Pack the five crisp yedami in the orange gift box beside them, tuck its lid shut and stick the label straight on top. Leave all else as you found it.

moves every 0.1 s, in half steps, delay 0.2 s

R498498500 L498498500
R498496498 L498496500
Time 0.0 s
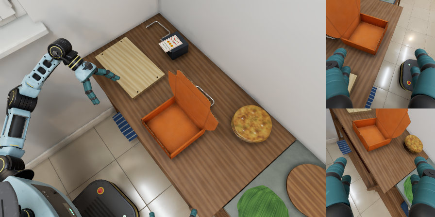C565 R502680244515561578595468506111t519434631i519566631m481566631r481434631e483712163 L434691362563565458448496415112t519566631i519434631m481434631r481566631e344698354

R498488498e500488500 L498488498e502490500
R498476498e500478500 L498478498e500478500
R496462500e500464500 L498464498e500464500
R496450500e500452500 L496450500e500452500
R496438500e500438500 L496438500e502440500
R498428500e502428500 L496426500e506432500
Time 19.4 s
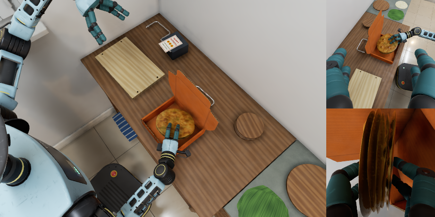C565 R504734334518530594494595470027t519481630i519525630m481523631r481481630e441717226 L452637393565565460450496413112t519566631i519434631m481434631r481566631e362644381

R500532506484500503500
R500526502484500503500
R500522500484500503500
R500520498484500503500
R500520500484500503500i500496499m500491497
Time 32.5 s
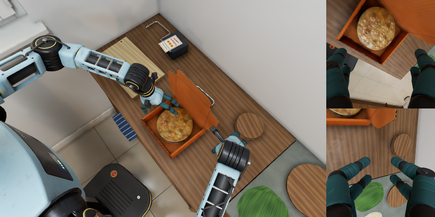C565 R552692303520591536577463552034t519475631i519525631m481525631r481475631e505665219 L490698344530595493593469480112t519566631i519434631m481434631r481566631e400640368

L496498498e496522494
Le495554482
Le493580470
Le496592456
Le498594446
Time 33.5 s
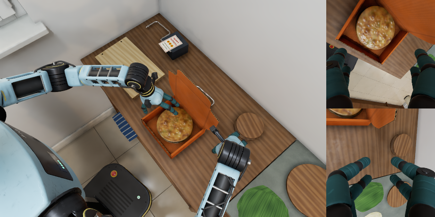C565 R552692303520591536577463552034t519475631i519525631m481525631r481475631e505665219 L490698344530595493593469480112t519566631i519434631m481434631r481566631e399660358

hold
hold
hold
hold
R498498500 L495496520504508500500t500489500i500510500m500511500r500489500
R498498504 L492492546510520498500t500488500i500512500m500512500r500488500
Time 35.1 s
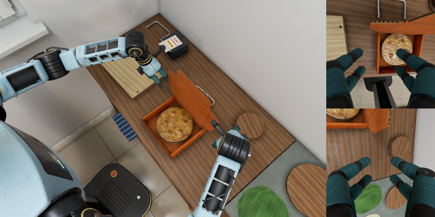C565 R553692308520591536577463552034t519475631i519525631m481525631r481475631e506665224 L487694378528596501559483421052t519532631i519463632m481465631r481535631e396652365

R499498518 L498490548530570499500i500506500m500505500r500495500
R499496518 L498492542530570499500i500503499m500503499r500497499
R499498518 L498494536530568499500t500494499i500510498m500510498r500490498
R501496518 L501496532530568499500t500499500i500503500m500502500r500498500
R501498518 L501496528530570499500i500501500
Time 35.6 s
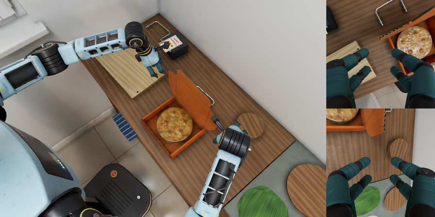C565 R553692312519591536577463552034t519475631i519525631m481525631r481475631e507666228 L488692389530595506516501401036t519525631i519473631m481474631r481526631e396648368

R499498518 L503496526530570499500
R499498518 L503496524530570499500
R499498518498500500500 L503496524530570499500t500501500m500499500
R501496518 L505496526528568499500r500501500
R501496520 L507496526528568499500
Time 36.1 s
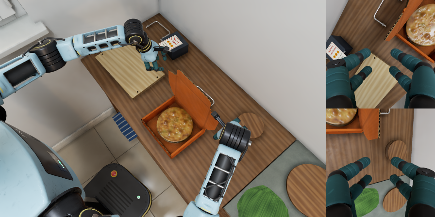C565 R554692315519591536577463552034t519475631i519525631m481525631r481475631e507665231 L489692395534593510470521407033t519524631i519475631m481476631r481524631e395645369

R499498518 L509498524526562499500
R499496514 L507498520524554499500
R498498508 L503496512516536499500
hold
L498498502504508500500
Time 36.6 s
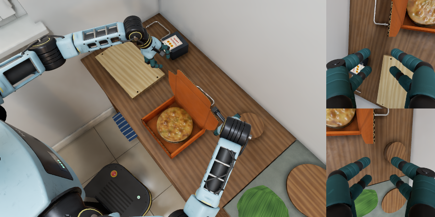C565 R555692319519592535577464553034t519475631i519525631m481525631r481475631e508665235 L491691400539592511435536433034t519525631i519475631m481475631r481525631e396643370

hold
R498498500
hold
R496500502t500505500i500496500m500495500r500505500 L498500496t500495500i500505500m500505500r500495500
R488510509 L505510486
R479522521t500505500i500496500m500495500r500505500 L513524477t500495500i500505500m500505500r500495500
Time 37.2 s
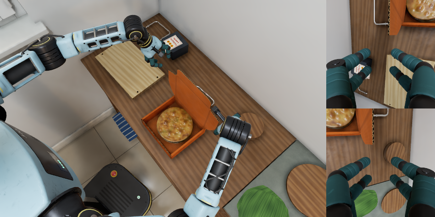C565 R555692319519591535577463552034t519475631i519525631m481525631r481475631e508665236 L491691400539591511431537438034t519525631i519475631m481475631r481525631e396643370

R471534531t500505500i500496500m500495500r500505500 L522536467t500495500i500505500m500505500r500495500
R468542537i500496500m500496500 L528542459t500495499i500508498m500508498r500492498
R466542538t500501500i500499500m500499500r500501500 L528542459t500498500i500503500m500503500r500497500
R470538535t500504498i500494498m500494498r500506498 L524538463t500494498i500508497m500509497r500491497
R477526523t500501500i500498500m500499500r500501500 L515526473t500500501i500499501m500498501r500501501
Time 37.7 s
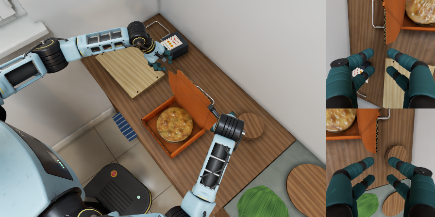C565 R551696323519592535577464553021t519482631i519520631m481519631r481482631e506667238 L494696396539591511431537437019t519518631i519482631m481482631r481518631e399644368

Rt500500501 Li500498501m500498501
Rt500498501 Lt500503501
Rt500499500
R496498500
hold
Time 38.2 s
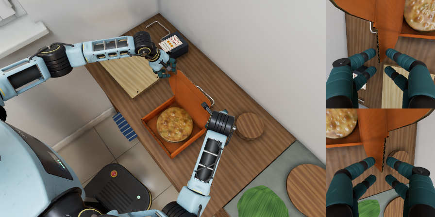C565 R548701328519591535577463552018t519483631i519517631m481517631r481484631e504669241 L498701391539591511431537437016t519516631i519484631m481484631r481516631e402646365

Rt500505500i500496500m500495500r500505500 Lt500495500i500505500m500505500r500495500
hold
Ri500496500m500495500 Lt500495500i500505500m500505500r500494500
Rt500505500i500496500m500495500r500505500 Lt500495500i500505500m500505500r500494500
Rt500505500i500496500m500495500r500505500 Lt500495500i500505500m500505500r500494500
Rt500505500i500496500m500495500r500505500 Lt500495500i500505500m500505500r500494500
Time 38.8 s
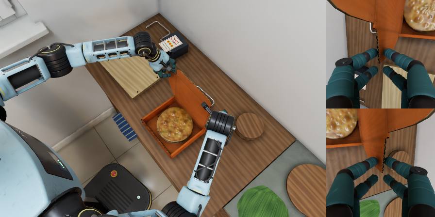C565 R548701328519591535577463552009t519488631i519514631m481512631r481488631e504669241 L498701391539591511431537437008t519512631i519488631m481488631r481511631e402646365

Rt500505500i500496500m500495500r500505500 Lt500494500i500505500m500505500r500495500
Rt500501500i500496500m500495500r500505500 Lt500498498i500504498m500503498r500497498
Rt500502499i500497499m500497499r500503499 Lt500495497i500509496m500507496r500493496
Rt500505497i500491496m500492496r500507496 Lt500493495i500514492m500512493r500488493
Rt500509495i500488494m500488493r500512493 Lt500492496i500513493
Li500513494
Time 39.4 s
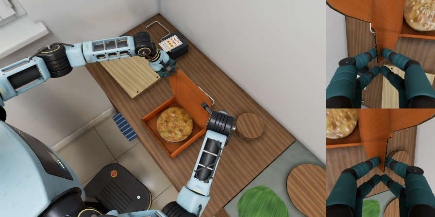C565 R548701328519591535577463552001t519492631i519510631m481507632r481493631e504669241 L498701391539591511431537437000t519508631i519491631m481493630r481506631e402646365

Rt500509496i500488494m500488494r500512494
Rt500508497
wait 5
L494496498
hold
hold
hold
R492498498500514502500 L492498494496486500500
R486498495500530506500 L488498489494472502500e502508494
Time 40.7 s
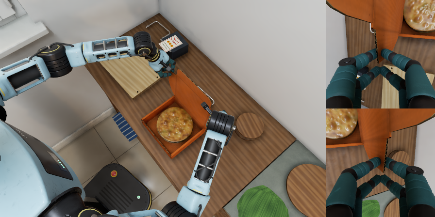C565 R548702328519592535577464553000t519494631i519509631m481506630r481494630e504669241 L498701391539591511431537437000t519507630i519492631m481494630r481505630e402646365

R480498493500544510500 L487498483492456504500
R476498491500550510500 L485498481490450504500
R474498491497554512500 L485498479488446503500
R474498491497556512500 L483498477488444503500
R474498493497556512500 L485498477488444503500
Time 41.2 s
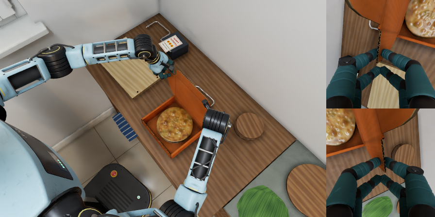C565 R545702327522593530588468534000t518494631i519509631m481506630r481494630e503670242 L496701389535593515446533422000t518507630i519492631m481494630r481505630e402647364

R474498493499556512500 L485498477488444503500
R470498493499556516500 L485498475486446503500
R468500493501554520500 L483500473482446503500
R464500492503552524500 L483500469474450503500
R462500494507548528500 L484500465470452501500t501494498i500514493
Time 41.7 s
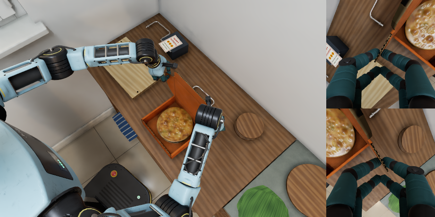C565 R541702325523595521597477499000t518494630i519510631m481506630r481494630e500673246 L494701386526595519478524405000t518507630i519492631m481494630r481505630e403648363

R458502494509546530500 L482502461466454498500
R456502496513544533500t502505498i499485494 L482502459464454496500
R452506496516542535500 L482506455462458492500
R448508498520542535500 L482508451461460488500e472538499
R444512497524540533500i499482492 L484512447461462482500
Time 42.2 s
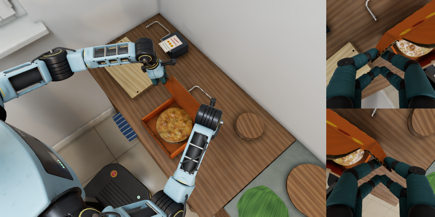C565 R535702323511597520594496467001t518496630i519513632m481506630r481494630e495676249 L490702380522597507511505401001t517506630i519489632m481494630r481505630e402649363

R442514497527538531500 L482514447461462478500t502497499i499518492
R442520497531538527500 L482518447465462474500
R440524495535538522500 L479524445469462471500t501498499i499517492
R438532489537536516500 L475530443476464467500t500497499i499516492
R437538483538532510500 L469538442482468465500t500496498i499516493
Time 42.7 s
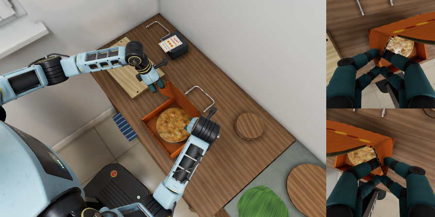C565 R524704323499593536580522445000t519496630i519512631m481506630r481494630e486683246 L487704370535593491535478409000t519506630i519490631m481494630r481505630e394658363

R437548473534522500500e396530419 L460548446492478466500t500495498i499515493
R441556467531510489500 L454556450504490466500i499514494
R446564463529500479500 L452564454512500466500
R450570462527494473500 L454570458518506467500
R454574464525492471500 L456574464519508469500
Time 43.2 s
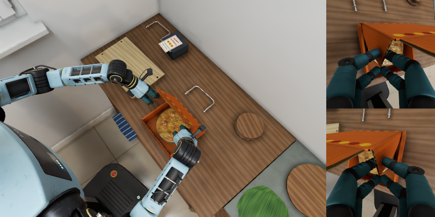C565 R513712319505583556570537439000t519494631i519509630m481506630r481494630e467690233 L481712361556582493543463418000t519508631i519492630m481494630r481505630e376670361

R460576466523494471500 L459576468521508471500
R467572470519494475500t499507496 L465570472519508475500
R475562475515494481500 L471562477517508481500t500493497i499513495
R483542481511496486500 L481542483511506486500i499513495
Rt500508497i500489496 Li499513494
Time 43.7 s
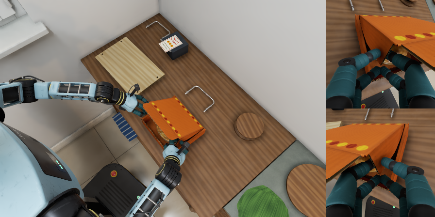C565 R506725313517571569578533447000t519493631i519508629m481506630r481494630e450688217 L473725355571571500533467412000t519508631i519493630m481494630r481505630e359677355

hold
R496504498
hold
L498500496
Rt500506497i500491496m500491496r500509496
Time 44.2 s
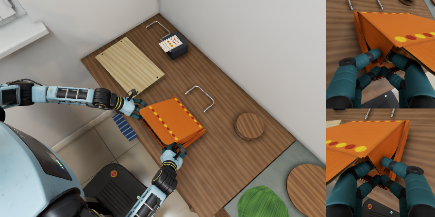C565 R505729311519567571580531449000t519493631i519508630m481506630r481494630e446686212 L471730354574567502530469410000t519508631i519493630m481494630r481505630e355678352

Rt500502499i500497499m500497499r500503499
R496500498t500499500i500501500m500501500r500499500 Lt500492496i499512494
R496498498t500497500i500503500m500503500r500497500
R496496494t500495500i500505500m500505500r500495500
R491490482t500482499i500519500m500516500r500484500
R487482467t500474500i500534500m500528501r500473501
R480474451t500467500i500539500m500537500r500463500
R479468437t500463500i500540500m500541500r500459500
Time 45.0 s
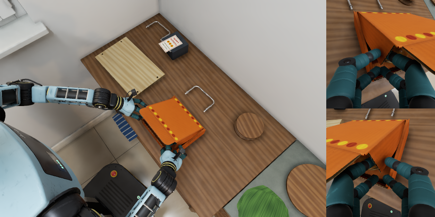C565 R504729310519568571580531449021t519482631i519519630m481515631r481485631e446686212 L471730354574567501530469410000t519508631i519493630m481494630r481505630e355678352

R492470424t500470500i500529500m500532500r500467500 Li499511495
R512476412m500523499r500477499
R544482418500498500500t500490499r500487499
R573482435500496500500m500506499r500494499
R597470484500492500500
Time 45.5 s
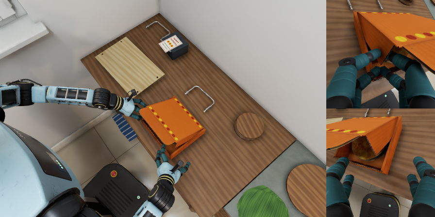C565 R503724296519568571580531449111t519437632i519565631m481562632r481438632e442680201 L471730354574567501530469410000t519508631i519493630m481494630r481505630e355678352

R608454537502488500500e627520526
R608444581502482500500
R601442607502478500500
R578452626502474502500
R552468641504472502500
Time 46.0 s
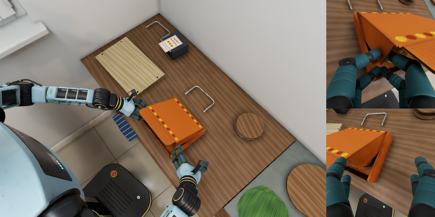C565 R521717299513567573584532456111t519434631i519566631m481566631r481434631e460680200 L471730353574567502530469410000t519508631i519493630m481494630r481505630e355678352

R521488651504470500500
R497506658504472500500
R481520659504474500500
R471528659502476500500
R467536653502480500500
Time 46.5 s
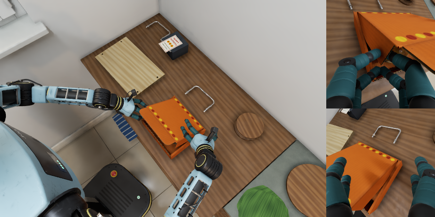C565 R529714327497566576590534473111t519434631i519566631m481566631r481434631e483683222 L471730353574567502530469410000t519508631i519493630m481494630r481505630e355679352

R467544641502482498500 Li499510496
R471556611
R476566579
R482566547
R489558530
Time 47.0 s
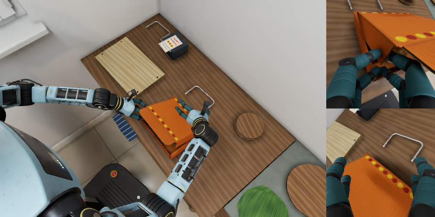C565 R524722354488564575592535485111t519434631i519566631m481566631r481434631e488681247 L471730354574567502530469410000t519508631i519493630m481494630r481505630e355679352

R491540516
R494522508500500500500
R494510502
hold
hold
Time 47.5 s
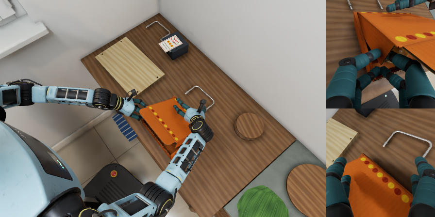C565 R523731359487564576593535486111t519434631i519566631m481566631r481434631e486680256 L471730354574567501530469410000t519508631i519493630m481494630r481505630e355679352

hold
Lt500493497i499507497m500508496r500491496
L496498498t500498499i500503499m500503499r500497499
Lt500501500i500499500m500499500r500501500
L494496498t500503500i500497500m500497500r500503500
L482488497t500505500i500495500m500495500r500505500
L468480497t500506499i500492500m500494500r500507500
L452470494i500495501
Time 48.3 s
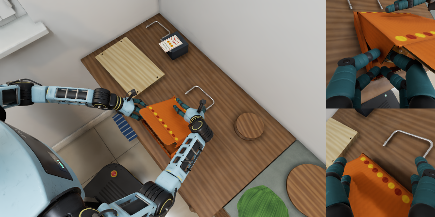C565 R523732359487564576593535486111t519434631i519566631m481566631r481434631e486680256 L471729353574567501530469410004t519511631i519491630m481491630r481507631e355678352

L444466493m500496501r500505501
L444468493i500499501r500503500
L452472494t500499500
L468480495t500499501r500501500
L482488497
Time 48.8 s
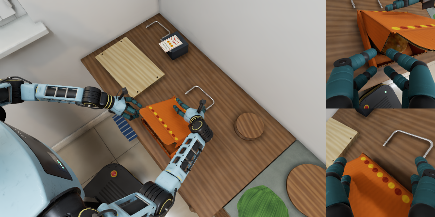C565 R523731359487564576593535486111t519434631i519566631m481566631r481434631e486680256 L462724353574567502530469410015t519516630i519485631m481486631r481514631e346676353

hold
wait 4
L500500498
hold
hold
L500500496
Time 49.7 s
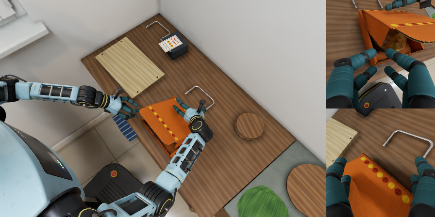C565 R523731359487564575593535486111t519434631i519566631m481566631r481434631e486680256 L459722352574567501530469410014t519516631i519485631m481485631r481515631e342674354

hold
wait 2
R496512496 L493488486490492502500t500495500i500505500m500505500r500495500
R494528494500500502500 L485476471476484503500t500494498i500508497m500509497r500492497
R492538494 L482468455464476506500t500495500i500504500m500504500r500496500
R492538494500500500500 L484466447456470506500t500493497i500510496m500510496r500490496
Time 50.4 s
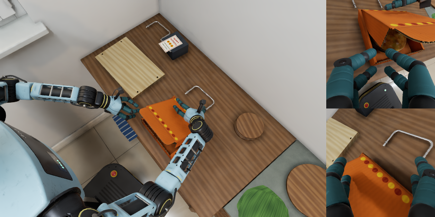C565 R523732359487564575593535486111t519434631i519566631m481566631r481434631e486680256 L459722352574567501531468410013t519515631i519486631m481486631r481514631e342674353

R492532498500496496500 L491470444454468508500t500500501i500499501m500499501r500501501
R494528504500494492500 L497474444452468508500t500496499i500506498m500507498r500494498
R496522508500492490500r500504501 L503482444452468508500t500502502i500497502m500497502r500503502
R496520508500492490500r500505502 L508488446450468508500m500497501
R496518508500494490500r500507503 L512492447450468508500t500502500
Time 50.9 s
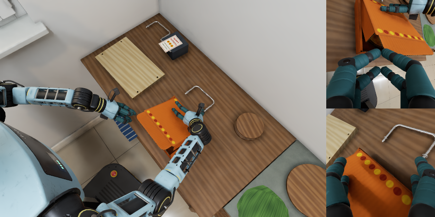C565 R522738358486564576593535487111t519434631i519566631m481566631r481430630e485680258 L457716342571570496548447430000t519508630i519493630m481493630r481508630e341677349

R496518506500494490500r500508503 L516496447450468508500t500501500e522532449
R494516506500494490500r500509504 L518500449452468508500
R496514506500496490500r500510504 L520506451452468508500i500499500
R496512506500496490500r500511505 L520510451452468506500
R498512506500496490500r500511505 L522514451450468506500
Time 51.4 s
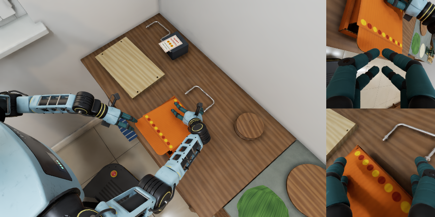C565 R521741360485564576595531492111t519434631i519566631m481566631r481429629e486678262 L459715332569571487563432463003t519510631i519491631m481490631r481510631e345683340

R498512504r500512505 L524518451450468506500
R498512504500498492500r500513505 L526524449450468508500
R498510504 L530530449452468508500
R498508504r500513504 L534538448454468508500
R498506502500500496500r500513504 L538544448458470508500
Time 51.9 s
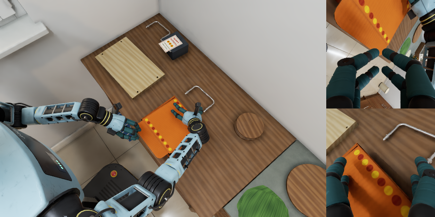C565 R521743361485564575596528495111t519434631i519566631m481566631r481431630e486677264 L464718322570568479570428502004t519510631i519490631m481490631r481510631e349687329

Rr500513504 L538548448460472506500
Rr500513504 L540548448464476504500
Rr500513504 L540548450468478505500
Rr500514504 L536544456472482505500
L530538463478486503500
